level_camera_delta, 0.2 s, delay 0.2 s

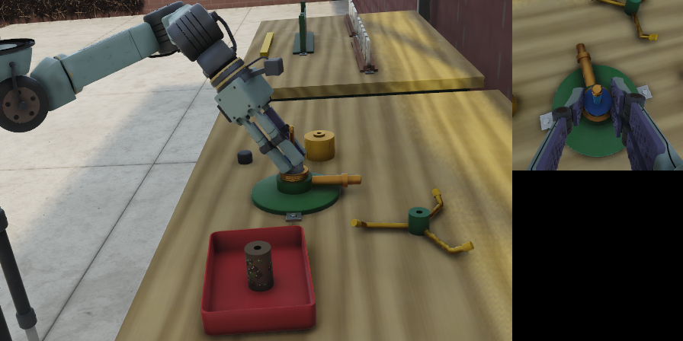R 28 355 852, 56 80 -22, -37 0 -93, 31. Base. Camera 431, -3 41 91, 100 8 0

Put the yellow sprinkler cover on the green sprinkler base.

R500501500500500500517 B500500500
